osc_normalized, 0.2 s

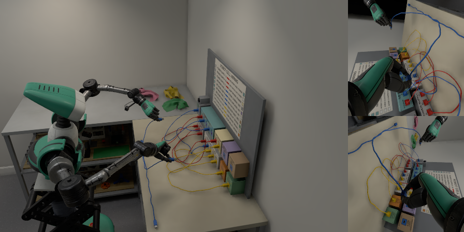R 582 -230 207, 71 -8 -70, 11 99 0, 2, tips 15 36 124, 16 60 125, 7 45 63, -10 43 56, -22 42 51. L 591 189 207, 71 6 -70, -7 100 1, 3, tips 15 -34 124, 17 -58 126, 7 -45 63, -10 -43 56, -22 -41 51. Base. Camera 376 -1366 1091, 18 86 -48, 98 -20 -1

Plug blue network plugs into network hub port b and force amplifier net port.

[0.108, 0.108, -0.032, -0.002, -0.002, 0.088, 1.00, 0.000, 0.000, 0.000, 0.000, 0.000, 0.000, 0.000, 0.000, 0.000, 0.000, 0.000, 0.000, 0.000, 0.000, 0.000, 0.092, -0.131, -0.030, -0.010, -0.001, -0.080, 1.00, 0.000, 0.000, 0.000, 0.000, 0.000, 0.000, 0.000, 0.000, 0.000, 0.000, 0.000, 0.000, 0.000, 0.000, 0.000, 0.000, 0.000, 0.000]
